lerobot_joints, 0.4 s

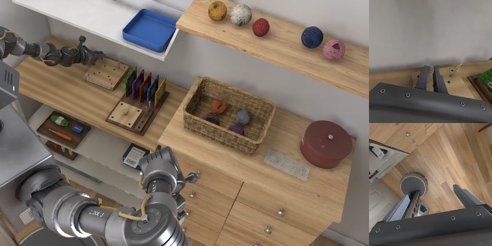R joints -13 127 16 140 -61 22 156, 328 -413 338, 0 0 -100, 0 -100 0, 110. L joints 64 53 -106 67 13 -15 -84, 725 501 92, 90 1 -44, 0 -100 -1, 15. Torso joints 854. Base. Camera -32 -734 1415, 47 39 -79, 72 -68 9
{"right_j1.pos": -13.1, "right_j2.pos": 127.2, "right_j3.pos": 16.2, "right_j4.pos": 140.2, "right_j5.pos": -60.7, "right_j6.pos": 22.1, "right_j7.pos": 155.7, "right_grip.pos": 100, "left_j1.pos": 63.5, "left_j2.pos": 52.8, "left_j3.pos": -105.5, "left_j4.pos": 67.3, "left_j5.pos": 13.1, "left_j6.pos": -15.5, "left_j7.pos": -84.1, "left_grip.pos": 13, "t1.pos": 853.9, "forward.pos": 0.0, "left.pos": 0.0, "turn_left.pos": 0.0}

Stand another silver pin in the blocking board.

{"right_j1.pos": -13.3, "right_j2.pos": 127.2, "right_j3.pos": 16.2, "right_j4.pos": 139.9, "right_j5.pos": -60.7, "right_j6.pos": 22.1, "right_j7.pos": 155.6, "right_grip.pos": 100, "left_j1.pos": 65.3, "left_j2.pos": 59.7, "left_j3.pos": -106.4, "left_j4.pos": 82.9, "left_j5.pos": 14.0, "left_j6.pos": -18.4, "left_j7.pos": -90.1, "left_grip.pos": 21, "t1.pos": 853.9, "forward.pos": 0.0, "left.pos": 0.0, "turn_left.pos": 0.0}
